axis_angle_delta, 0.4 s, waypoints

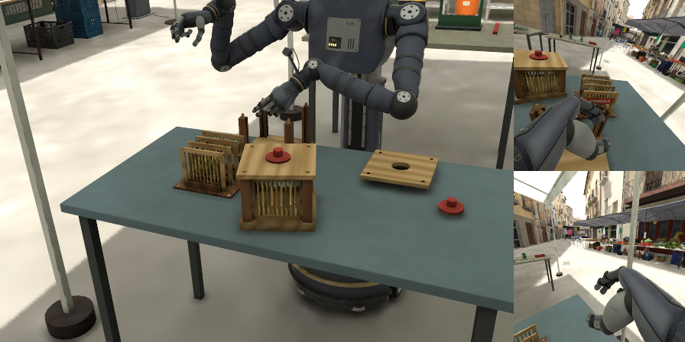R 497 -400 383, 71 19 -68, 56 -75 37, 42, tips 15 18 124, 24 75 125, 7 75 126, -10 40 66, -22 39 60. L 463 -152 163, 15 -75 -64, -98 -19 -1, 30, tips 15 -25 124, 23 -69 125, 6 -69 125, -10 -41 66, -21 -39 59. Base. Camera 1951 721 783, -77 -46 -44, -50 87 -5

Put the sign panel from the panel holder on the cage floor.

right position: 0.0 0.0 0.0; rotation: 0.78 0.22 -0.58 0.1; gripper: 4.3; thumb: 0.0 -0.1 0.1; middle: 0.0 0.0 0.0; ring: 0.0 0.0 -0.2; little: 0.1 0.0 -0.2
left position: 8.7 0.3 4.4; rotation: 0.98 0.01 -0.20 14.2; gripper: 2.2; thumb: 0.0 -0.4 -0.1; index: 0.0 0.2 -0.1; middle: 0.0 0.3 0.0; ring: 0.0 0.0 0.0; little: 0.0 0.0 0.0
base: 0.0 0.0 -0.1
